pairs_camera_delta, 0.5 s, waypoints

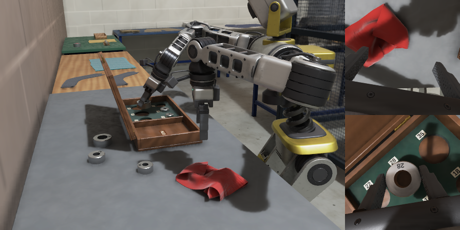R -118 -56 1351, -50 76 42, 25 -34 91, 57. L 80 32 912, 2 94 34, 0 -34 94, 110. Base. Camera 470, -2 -94 -34

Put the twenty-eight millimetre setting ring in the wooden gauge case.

R: position x=-8 y=+29 z=+13 rotation rx=-0.1 ry=-0.1 rz=+0.1 grip=-9 | L: position x=+0 y=+0 z=+0
